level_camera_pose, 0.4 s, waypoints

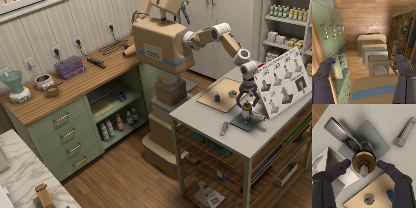R 371 1061 1370, 0 100 -1, -100 0 5, 53, tips 0 -35 146, 0 35 146. L 82 888 2316, 0 100 0, 68 0 -73, 126, tips 0 75 146, 0 -74 147. Base. Camera 2035, -8 58 81, 99 14 0
R593765592500600499400500505053t500500500i500500500 L520722829500600500568500427126t500500500i500500500 B500500500

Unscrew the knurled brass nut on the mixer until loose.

R593765592500600499444501583054i500499500 L521722829
